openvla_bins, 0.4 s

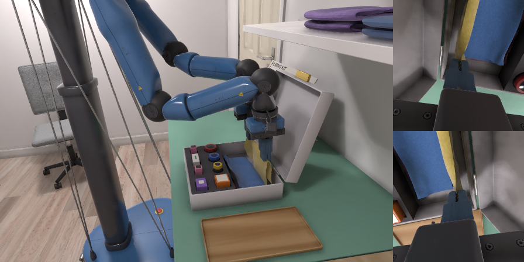R 206 73 754, 13 89 43, 98 -17 5, 2. L 188 14 883, 13 89 43, -98 17 -5, 2. Base. Camera 517, -6 -90 -43

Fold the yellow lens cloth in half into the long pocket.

113 138 131 128 128 128 0 113 138 131 128 128 128 0 128 128 128
